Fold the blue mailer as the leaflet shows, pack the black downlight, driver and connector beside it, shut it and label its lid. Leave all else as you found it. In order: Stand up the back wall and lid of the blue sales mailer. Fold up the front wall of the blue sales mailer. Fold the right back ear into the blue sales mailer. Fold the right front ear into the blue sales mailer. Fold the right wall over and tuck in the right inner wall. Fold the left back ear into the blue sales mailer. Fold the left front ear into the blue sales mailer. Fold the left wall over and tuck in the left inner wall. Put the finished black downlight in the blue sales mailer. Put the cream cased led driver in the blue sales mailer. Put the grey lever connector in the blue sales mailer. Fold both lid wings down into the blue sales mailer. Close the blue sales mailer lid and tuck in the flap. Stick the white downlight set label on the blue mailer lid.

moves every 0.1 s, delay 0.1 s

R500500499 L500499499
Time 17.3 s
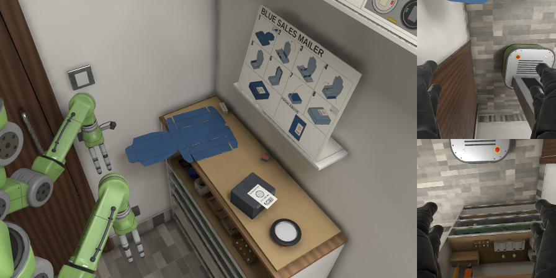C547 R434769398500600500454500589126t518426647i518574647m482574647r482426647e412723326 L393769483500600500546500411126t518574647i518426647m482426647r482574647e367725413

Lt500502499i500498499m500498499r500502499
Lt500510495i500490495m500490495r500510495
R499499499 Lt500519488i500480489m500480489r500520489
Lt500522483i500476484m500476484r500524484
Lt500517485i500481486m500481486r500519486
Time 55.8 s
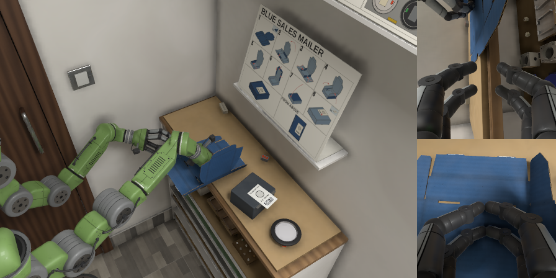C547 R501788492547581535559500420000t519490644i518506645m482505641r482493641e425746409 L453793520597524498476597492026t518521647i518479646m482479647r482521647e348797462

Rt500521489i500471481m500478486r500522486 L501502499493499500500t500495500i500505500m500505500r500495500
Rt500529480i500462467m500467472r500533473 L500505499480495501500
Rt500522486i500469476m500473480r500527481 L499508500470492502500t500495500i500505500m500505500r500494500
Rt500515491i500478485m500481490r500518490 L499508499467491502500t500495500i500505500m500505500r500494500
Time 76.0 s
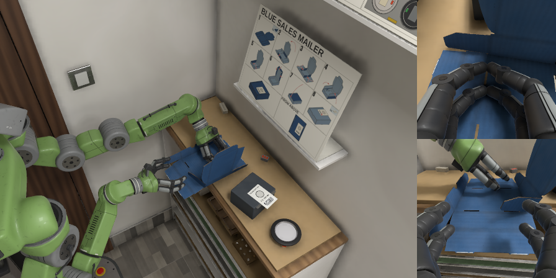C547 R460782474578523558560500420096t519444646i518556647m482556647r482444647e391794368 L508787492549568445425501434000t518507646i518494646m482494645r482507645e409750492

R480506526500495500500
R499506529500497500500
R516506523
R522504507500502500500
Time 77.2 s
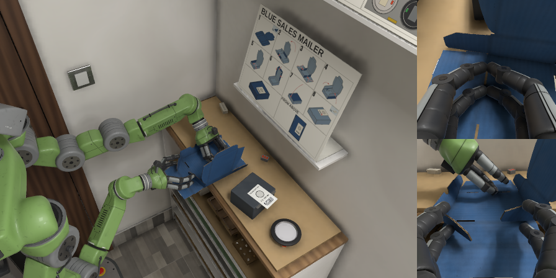C547 R474784479581522554555500417096t519444646i518556647m482556647r482444647e395795379 L508787492549568445425501434000t518507646i518494646m482494645r482507645e409750492

R533498519
R520499512
R504499503
R482497489
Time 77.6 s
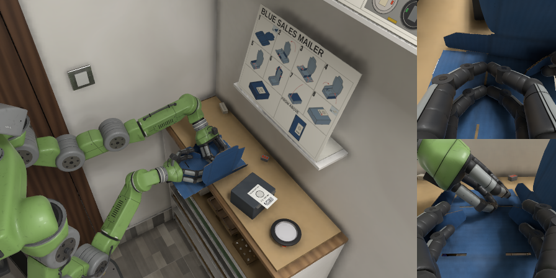C547 R486782486581522554555500416096t519444646i518556647m482556647r482444647e401793389 L508787492549568445425501434000t518507646i518494646m482495645r482508645e409750492

R464493477
R455491471e480508467 Le500503500
R457492472
R473496483
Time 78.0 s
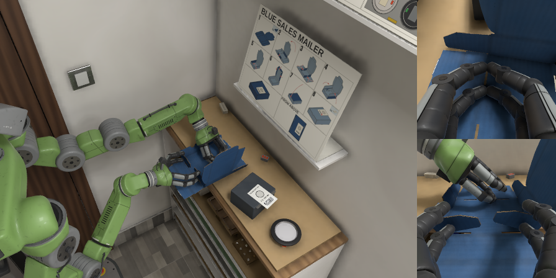C547 R472780477581522554555500417096t519444646i518556647m482556647r482444647e393796376 L508787492549568445425501434000t518507646i518494646m482494645r482507645e409750492

R490497494
hold
hold
Lr500498500
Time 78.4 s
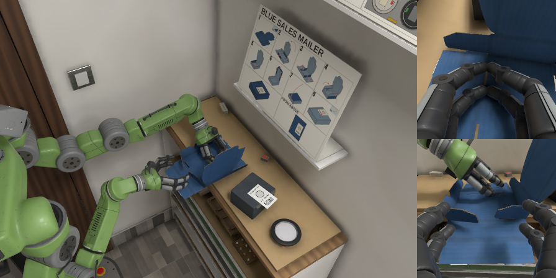C547 R468779474581522554555500417096t519444646i518556647m482556647r482444647e393796374 L508787492549568445425501434000t518507646i518494646m482494645r482507645e409750492

hold
R500501500
R499501500
hold
hold
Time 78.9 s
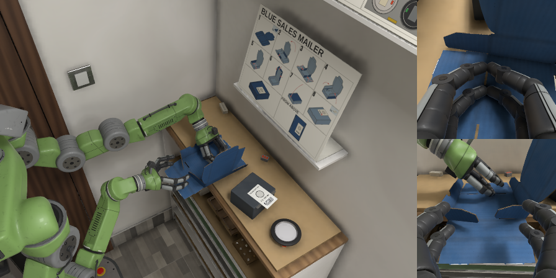C547 R468779474581522554555500417096t519444646i518556647m482556647r482444647e393796374 L508787492549568445425501434000t518507646i518494646m482495645r482507645e409750492

hold
R487508491492498496500t500506500i500495500m500495500r500505500
R474515483483496491500t500511500i500490500m500490500r500511500
R472521482477494486500t500511500i500489500m500489500r500512500
R479522487476493484500t500507500i500489500m500489500r500512500
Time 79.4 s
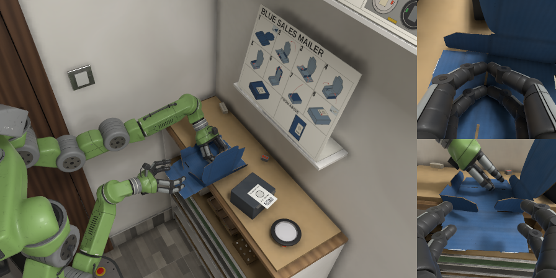C547 R462782471581523553557487419086t519450647i518551647m482552647r482449647e391796369 L508787492549568445425501434000t518507646i518494646m482495644r482508645e409750492

R486525491474493482500t500504500i500489500m500489500r500512500
R490526494472492481500t500504500i500488500m500488500r500512500
R494527497471492480500t500505500i500488500m500488500r500512500
R497526499471492480500t500508500i500488500m500488500r500512500
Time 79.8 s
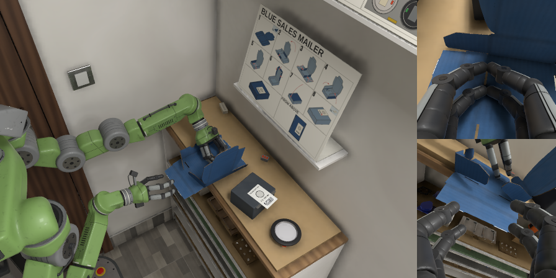C547 R455793466582522554555441441062t519459647i518536647m482536647r482465647e389797359 L508787492549568445425501434000t518507646i518494646m482494644r482507644e409750492

R500526500470492479500t500512500i500489500m500489500r500505500
R501525500470493479500t500512500i500494500m500494500r500506500
R504522502473493480500i500499500m500499500r500501500
R506518504476494482500t500508498i500486496m500486496r500516496
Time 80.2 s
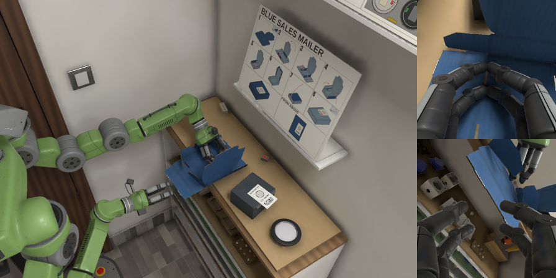C547 R455802466582520553539412473039t519470647i518525647m482525647r482473647e389797357 L508787492549568445425501434000t518507646i518494646m482494644r482507644e409750492

R508512505480495485500t500502500i500498500m500498500r500502500
R509505506485496487500t500504499i500494498m500494498r500506498e500498506
R510496506491498490500t500500501i500505501m500505501r500495501
R510488506495499493500i500504501m500504501r500496501
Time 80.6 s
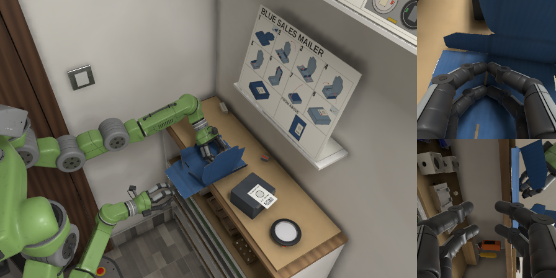C547 R458807468583516554517402502028t519476646i518519646m482519646r482480646e389798359 L508787492549568445425501434000t518507646i518494646m482494644r482507644e409750492

R509480504498499496500
R509474503500499498500
R511470503501500498500
R511469503i500502500m500502500
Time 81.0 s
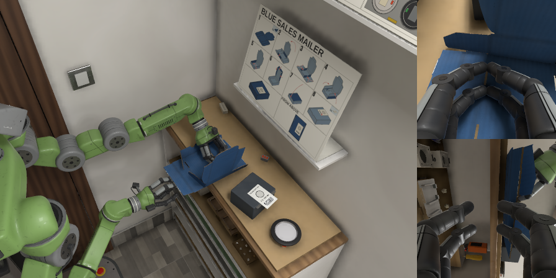C547 R462798470583511555509401507031t519476647i518523647m482522646r482477647e389796362 L508787492549568445425501434000t518507646i518494646m482494644r482507644e409750492

R514470503502500499500i500501500
R516472504502500499500m500502500
R519475507501500498500m500502501
R519480509m500502501
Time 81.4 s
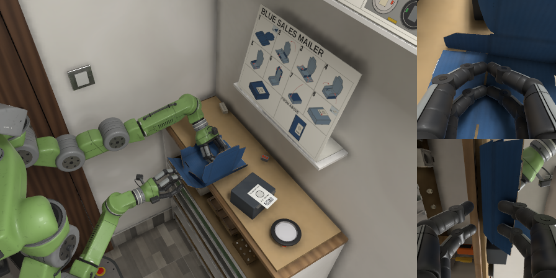C547 R468786472583509555507400505031t519476647i518523646m482523646r482477647e390794367 L508787492549568445425501434000t518507646i518494646m482494645r482507644e409750492

R520484509 Lm500501500
R519488509500500501500m500503501
R516491508498500504500
R513494507496500507500
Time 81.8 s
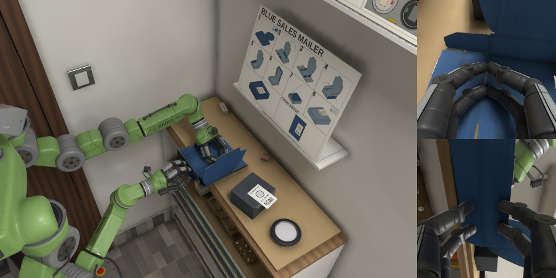C547 R475781475583508555507400505031t519476647i518523646m482523647r482477647e392793373 L508787492549568445425501434000t518507646i518494646m482494645r482507644e409750492

R510495506493500511500
R508497505491500513500
R507497504490500516500m500501500
R506498504489500519500e516483525
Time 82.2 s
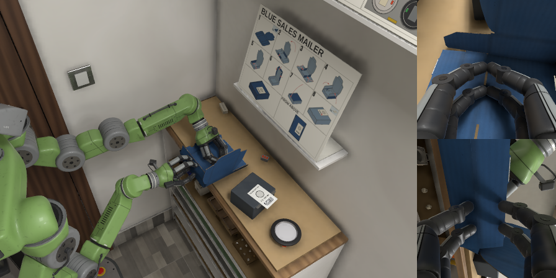C547 R480779478581527553522404515032t519476647i518523647m482525647r482477647e396786381 L508787492549568445425501434000t518507646i518494646m482494645r482507644e409750492

R505498504488500520500e520486530
R504499504487500520500m500499500e523487533
R505500503487499520500e526484534
R505500503487499521500m500498500e527480535
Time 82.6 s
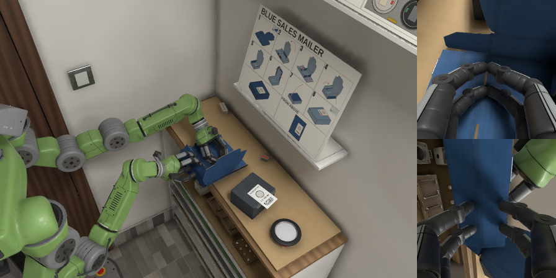C547 R482779479572552547543414528032t519476647i518524647m482526647r482477647e402782390 L508787492549568445425501434000t518507646i518494646m482494645r482507644e409750492

R505501503487500521500e529478534
R505502503487500520500e518485521 Le500507500
R505505503487500520500
R505506503487500520500m500499500
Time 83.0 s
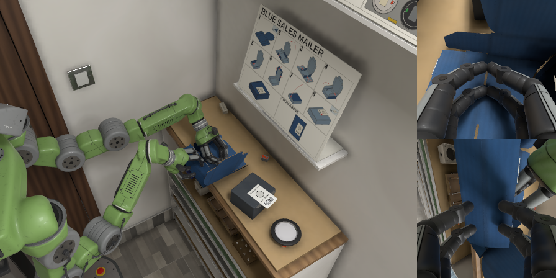C547 R483780480551579534566438543032t519476647i518524647m482524647r482477647e415770406 L508787492549568445425501434000t518507646i518494646m482494644r482507644e409751492

R506508503487500520500
R504512502489500518500
R503509501493500512500e514476510 Le500504500
hold
